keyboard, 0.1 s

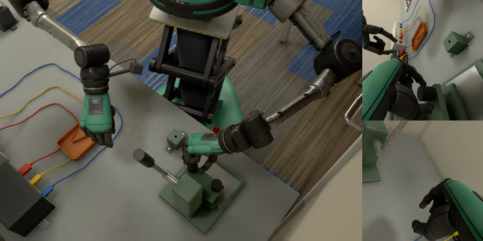R -216 803 407, 0 100 -7, 0 -7 -100, 14, tips 15 27 124, 15 67 125, 6 44 74, -9 40 66, -21 39 59. L -1 853 345, -29 88 -37, 87 8 -49, 19, tips 15 -23 124, 17 -69 126, 6 -45 63, -10 -43 56, -22 -42 51. Base. Camera 958, -4 87 49, 100 4 0

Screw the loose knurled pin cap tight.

R> x1 L> a1 q9 z2 middle 0 0 2 ring 0 1 1
